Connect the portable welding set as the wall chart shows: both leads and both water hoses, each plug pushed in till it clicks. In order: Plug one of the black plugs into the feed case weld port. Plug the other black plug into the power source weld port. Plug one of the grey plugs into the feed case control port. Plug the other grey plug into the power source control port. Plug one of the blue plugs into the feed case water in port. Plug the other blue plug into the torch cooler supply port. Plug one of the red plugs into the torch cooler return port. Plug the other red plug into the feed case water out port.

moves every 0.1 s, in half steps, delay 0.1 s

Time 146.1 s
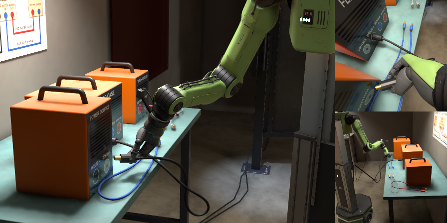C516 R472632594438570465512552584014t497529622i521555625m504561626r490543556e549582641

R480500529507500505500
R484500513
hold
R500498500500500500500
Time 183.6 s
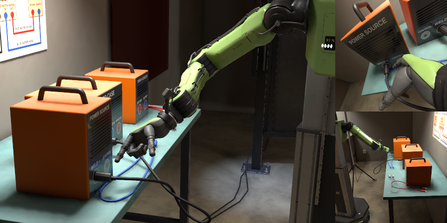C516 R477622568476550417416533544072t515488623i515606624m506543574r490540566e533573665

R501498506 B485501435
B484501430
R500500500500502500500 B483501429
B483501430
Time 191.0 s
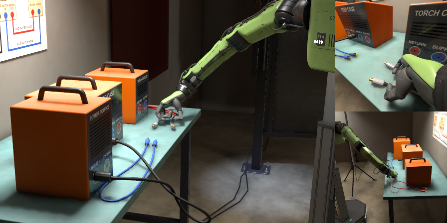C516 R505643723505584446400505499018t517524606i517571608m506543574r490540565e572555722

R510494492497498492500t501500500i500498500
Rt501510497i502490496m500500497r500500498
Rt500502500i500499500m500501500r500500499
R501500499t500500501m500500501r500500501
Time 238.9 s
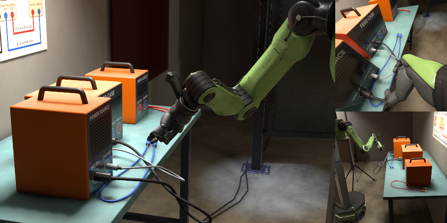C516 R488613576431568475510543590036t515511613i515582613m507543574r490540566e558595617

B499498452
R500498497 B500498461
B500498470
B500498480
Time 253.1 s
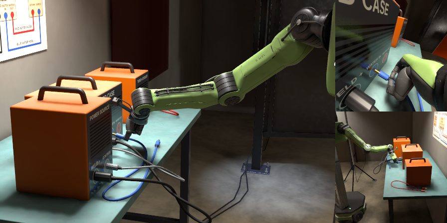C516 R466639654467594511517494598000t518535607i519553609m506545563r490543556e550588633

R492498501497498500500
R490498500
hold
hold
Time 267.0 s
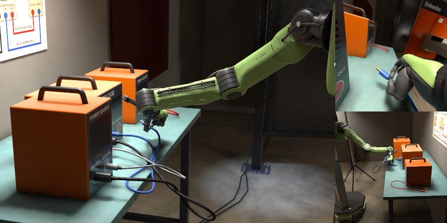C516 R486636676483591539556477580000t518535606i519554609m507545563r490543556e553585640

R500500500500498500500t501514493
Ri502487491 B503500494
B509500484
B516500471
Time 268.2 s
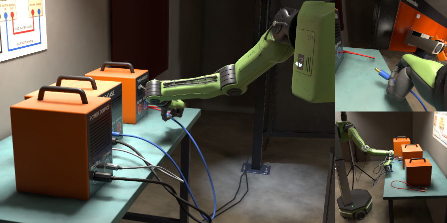C516 R507636712497590543579476556000t518536606i519553608m507545563r490543556e557585654

Rt501506497i502493496 B545496419
R502500500500500500500i501493496 B543497423
B541497428
B538497434
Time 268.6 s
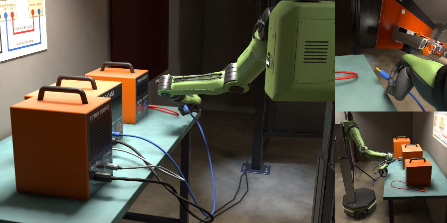C516 R528637731507591542590476536000t518535606i519553609m507545563r490543556e562585663

B533498441
R500498498 B528498452
B523499461
R500498498 B517499472
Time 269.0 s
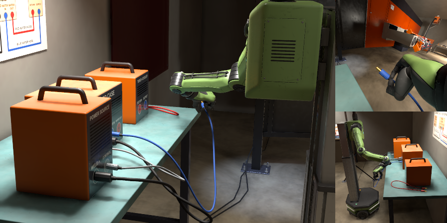C516 R545637741514591540595476520000t518535606i519553609m507545563r490543556e567585669

B510499483
R498498496
hold
hold
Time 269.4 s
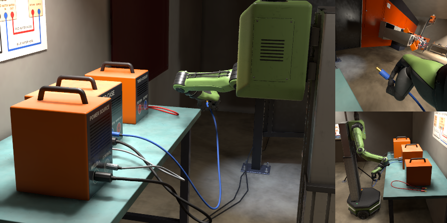C516 R548637743515591539596477517000t518535606i519553609m507545563r490543556e569585670

hold
hold
B500500500
hold
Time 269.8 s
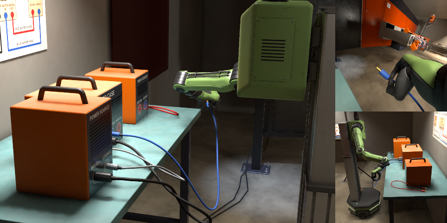C516 R548637743515591539596477517000t518535606i519553609m507545563r490543556e569585670

hold
hold
hold
hold
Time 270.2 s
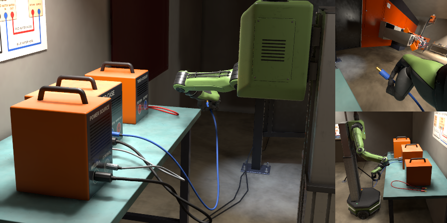C516 R548636743515591539596477517000t518535606i519553609m507545563r490543556e569585670

hold
R480502501499492504500
R460504503497482506500
R442506506495474509500
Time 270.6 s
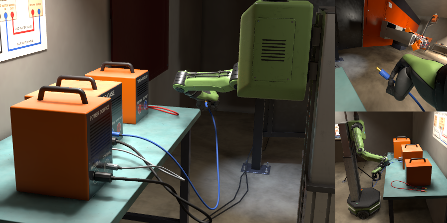C516 R545637743512591539596479520000t518535606i519553609m507545563r490543556e569585670

R434508507493468511500
R430508508493466511500
R431506510495464511500
R433506511495464509500
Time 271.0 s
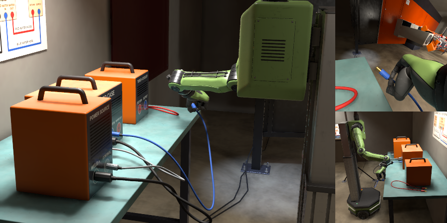C516 R532639745497593536590487542000t518535606i519553609m507545563r490543556e567586669

R437506511497464506500t501507497
R439506510497464506500t501509496i502491494
R441506512499462504500t501510495i502490493
R445504514501462504500t501511495i502489493
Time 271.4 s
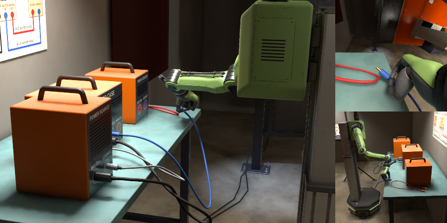C516 R518640747483594531576492565000t518535606i519553609m507545563r490543556e564586668

R447504513500462502500t501512494i502488492
R451504513502464502500t501513493i501487491
R454504514504464499500t501510495i501490493
R458506514504462497500t501511495i502489493
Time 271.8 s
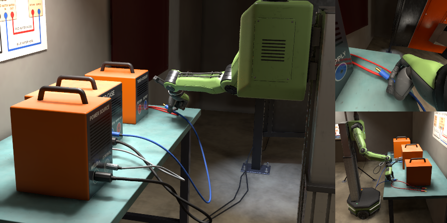C516 R507641750475593526556492583000t518536606i519553609m507545563r490543556e561587668

R461506513506464497500t501510495i502490493
R464504515508464497500t500506497i501493496
R470504514510466497500
R475504511508472497500t500506497
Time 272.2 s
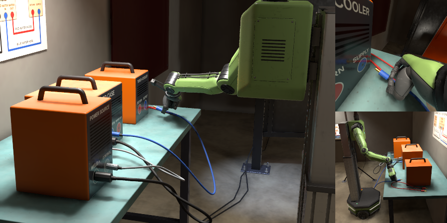C516 R499642753471593522531487594000t518535607i519553609m507545563r490543556e558586668

R485504508506480497500t500505498i501494496m500500501r500499501
R493500505504488499500m500500502r500499502
R498500502502496500500
Rm500499502
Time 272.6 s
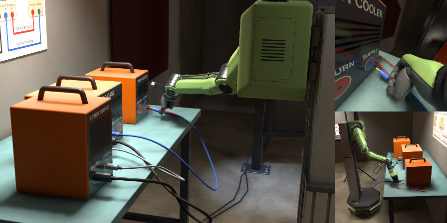C516 R496643755470593522519483597000t518535607i519554609m507545564r490542558e556586668

hold
hold
R494492503501494496500
R489486506503488492500
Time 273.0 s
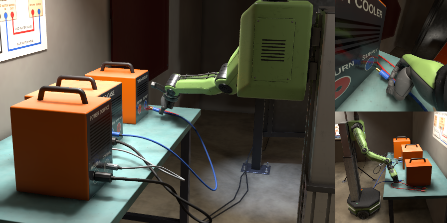C516 R496643755470593522519483597000t518535607i519554609m507544565r490542558e556586668

R483484508505486489500
R483488506503488492500
R488492504501494494500
hold
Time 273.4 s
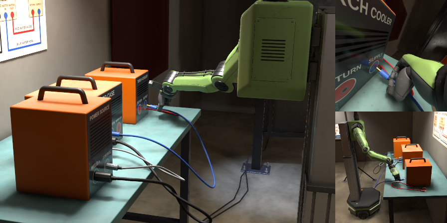C516 R493640756475594522509480598000t518535607i519554609m507544565r490542558e552584668

R500500500500500500500
Rm500500501r500499501
hold
hold
hold
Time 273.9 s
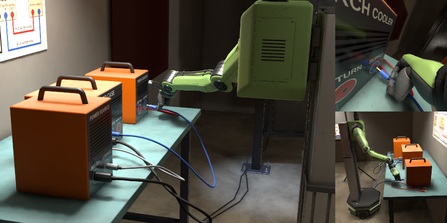C516 R493640756475594522509480598000t518535607i519554609m507544566r490541559e552584668

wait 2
R497496496
R494494497
R492496499
R492498499498500500500
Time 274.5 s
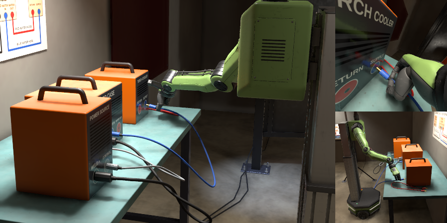C516 R492639756475594522509480598000t518535607i519554609m507544566r490541559e552584668

R492500501
R492498501
hold
hold
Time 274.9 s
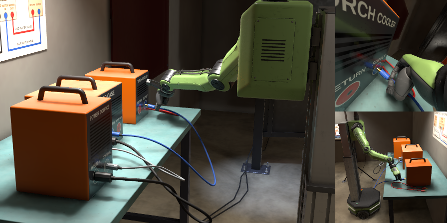C516 R491639756475595521509481598000t517535607i519554609m507544566r490541559e550583668

Rm500500501r500500501
hold
Rm500500502r500500501
Rr500500501
Rm500500502r500500501
R496492501r500500501
R496486501
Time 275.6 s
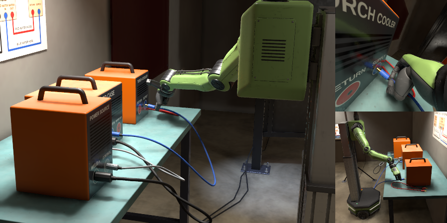C516 R491639756475594521509481598000t517535607i519554609m507543568r490541560e550583668

R496482501502500500500r500500501
R494484499
R492488501
R488492502t501507497i502493496
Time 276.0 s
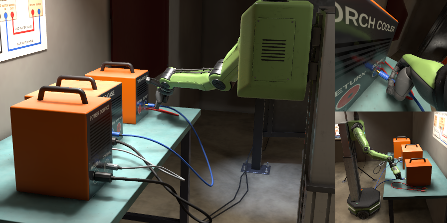C516 R490637756475594522509480598000t517535607i519554609m507543569r490541561e551583668

R486496502
R486498502498498502500t502508496i502491494m500500499r500500499
R488498502
Rt501510495i500490493m500501498r500500498
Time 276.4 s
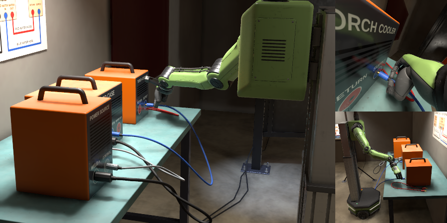C516 R489636757475595521509481598000t517535607i520554610m507543569r490541561e549582668

hold
Rt502511495i502489493m500500498r500501498
R494496499
Rt503512494i503488492m500500498
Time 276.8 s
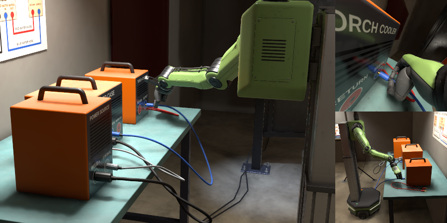C516 R489636757474594521509481598000t516535607i519554609m507544566r490542559e548582668

hold
R488496500t503513493i503487491r500500499
R484496500498498500500
R480496501t503514492i503486490m500501499r500501498
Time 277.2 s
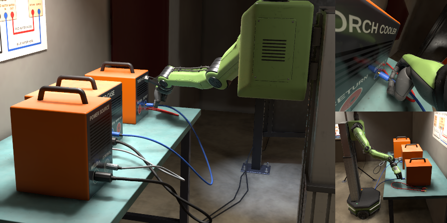C516 R489636757475595520509482598000t516535607i519554609m507544565r490542558e548582668

R478496501498498502500
hold
R480494501
R478494499
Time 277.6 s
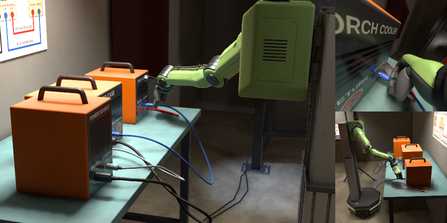C516 R488636757475595519509483598000t516535607i519554609m507545564r490543556e545580668

hold
hold
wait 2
R477492495
R477492493
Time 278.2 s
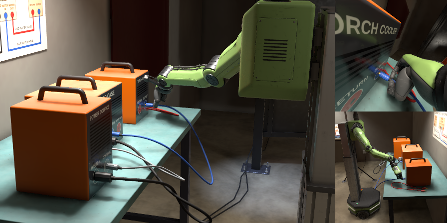C516 R488636757475595519509483598000t516535607i519554609m507545564r490543556e545580668

hold
R483494496
hold
hold
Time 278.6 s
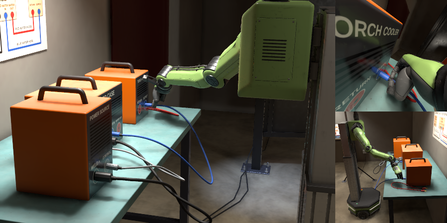C516 R487636757474595519509483598000t516535607i519554610m507545564r490543556e545580668

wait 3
R490494499
R496496501502498502500
R500496498504498499500
R504496497
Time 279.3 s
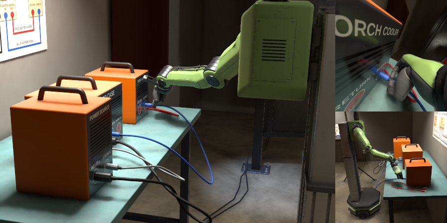C516 R487636757474595520509482598000t516535607i519554610m507545564r490543556e546581668

R504496497502500500500
R504498497
R504498497
hold
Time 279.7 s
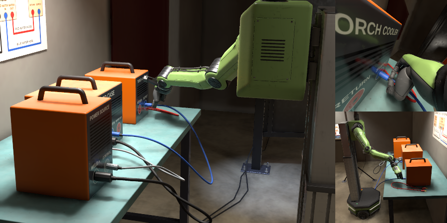C516 R488636757474594521509481598000t518535607i519554610m507545564r490543556e548582668

hold
hold
R500498500
R496498501
hold
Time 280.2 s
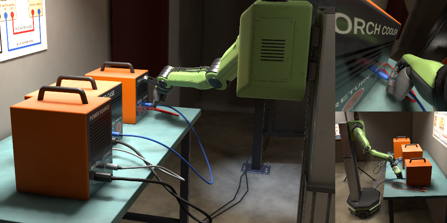C516 R488636757474594521509481598000t518535607i519554610m507545564r490543556e548582668

R496498499
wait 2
Rt501512493i503488491
R496498501500500500500t500504498i501498495m500499504r500498504
Rt499494500i499510498m500497506r500497507
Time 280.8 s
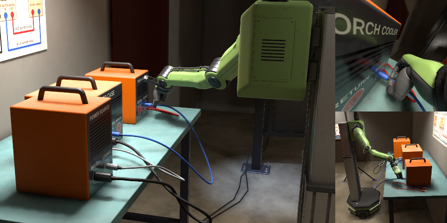C516 R488636757474594520509481598000t518535607i519554610m507545564r490543556e548581668

Rt499492499i498514499m499499505r500499507
Rt499490500i498513501r500499506
Rt500494500m500501505
hold
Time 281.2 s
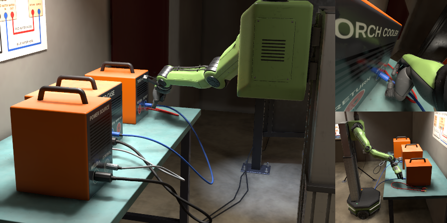C516 R487636757474594520509482598013t517527606i517567608m506543570r490541564e547581668

Rt501500500
Rt500501500
Ri500499500
R508486497502502498500
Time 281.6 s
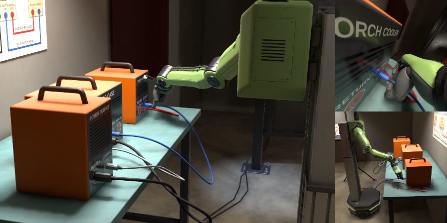C516 R487636757474595520509482598016t517525606i517569608m507544574r490540566e547581668

R521458493505506493500
R532434485507510491500
R537422479509512489500
R530436480507510491500
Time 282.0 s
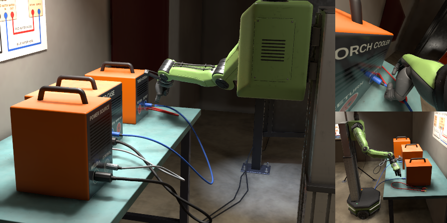C516 R492626755480595525513477597015t517526606i517568608m507544574r490540566e554582670

R515468490
R502494498500502498500
hold
hold
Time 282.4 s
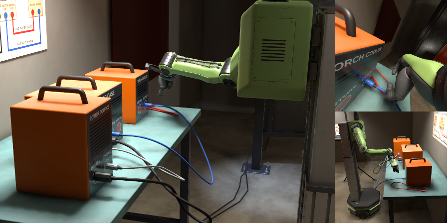C516 R495620753484595528515474595015t517526606i517568608m507544574r490540566e560581672

hold
R502498498
R500490498e500490500
R500476500e500476500
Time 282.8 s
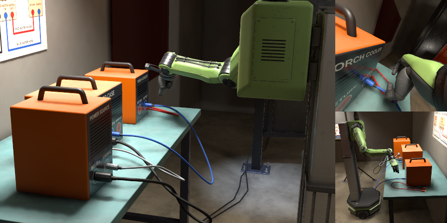C516 R495620753484595528515475595015t517526606i517568608m507544574r490540566e560581672

R500458500e500462500
R502448498e500454502
R500442498e500452502
R500446500e500452502
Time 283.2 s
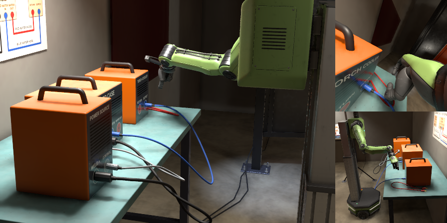C516 R495609753484595528516474595015t517526606i517568608m507544574r490540566e560572672

R500452500e500454500
R500456500e500456500
R500462500e500456498
R502474500e500466498
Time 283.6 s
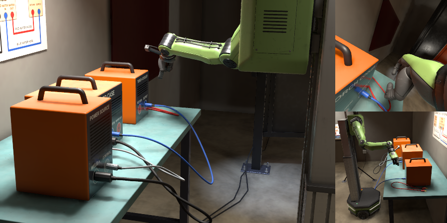C516 R495600753484595528516474595015t517526606i517568608m507544574r490540566e560564672

hold
hold
hold
R498498500
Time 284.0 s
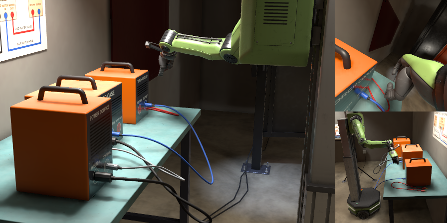C516 R496598753484595528515475595015t517526606i517568608m507544574r490540566e560560671

hold
R505502493500504500500i500499500
R516516484497512505500t500503499i501496498m500500499r500500499
R529530476495520509500t500501500i500499500m499500500r500500499
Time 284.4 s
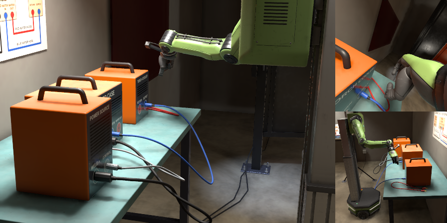C516 R496599752484595528517475595015t517526606i517567608m507544574r490540566e560560671

R542542466495528511500t500504499i500496499m500500499r500500499
R551544459496532513500t500500501i500501501m500500501r500500501
R555544456498534512500r500500501
R556542456500536512500
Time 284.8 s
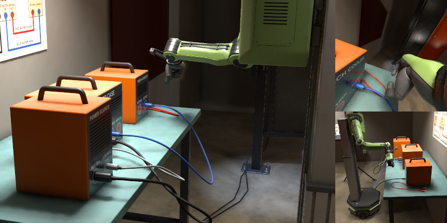C516 R505607745482594529539480590011t517528606i518565607m506544574r490540566e567563670

R560540455500536512500t500499500
R561536457501536510500
R564532455503536510500
R566528454506534511500
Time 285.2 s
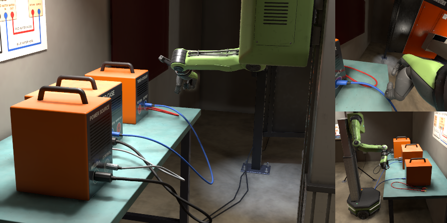C516 R518615736482592534562484577013t517527607i518567608m506544575r490540566e577566668

R568524454509534509500
R565520457509532509500
R552514465507526507500
R535508477506518503500
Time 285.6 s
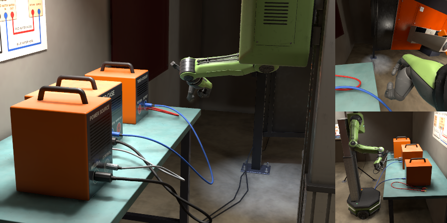C516 R533620727485588544580484559013t517527607i518567608m506544575r490540566e586566666

R517504490
hold
hold
hold
B499500502
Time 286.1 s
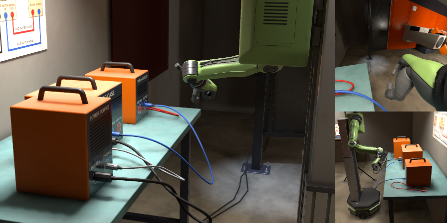C516 R536621725486587547583484554013t517527607i518567608m506544575r490540566e589566665

B497500507
B494500514
B491500521
R500498498500500500500 B488500527
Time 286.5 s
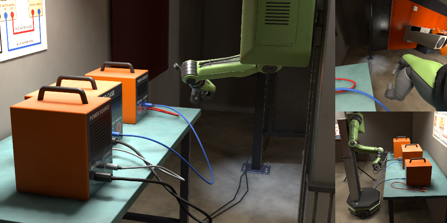C516 R534621724486588546582484556013t517527607i518567608m506544575r490540566e588566665

B486500533
B483499539
B481499545
R498500498 B478499549
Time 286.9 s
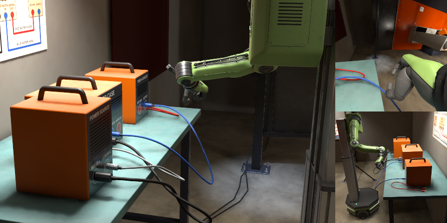C516 R524621718481588545576484563013t517527607i518567608m506544575r490540566e583566664

B476499554
B474499559
B472498565
B470498569
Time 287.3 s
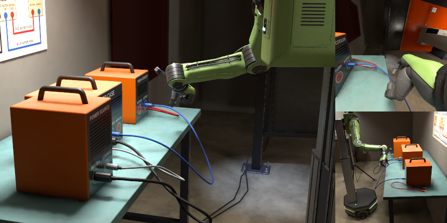C516 R507621704474588540564484575013t517527607i518567608m506544575r490540566e574567661

B469498572
B467498575
B466497579
B465497581
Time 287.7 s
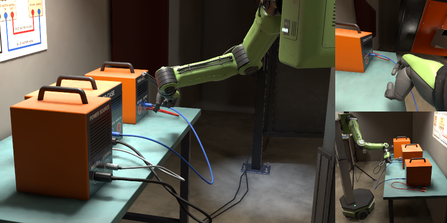C516 R492621686467588535548484586013t517527607i518567608m506544575r490540566e567567657

B464497582
R498500499 B462497584
B462497586
B462497588
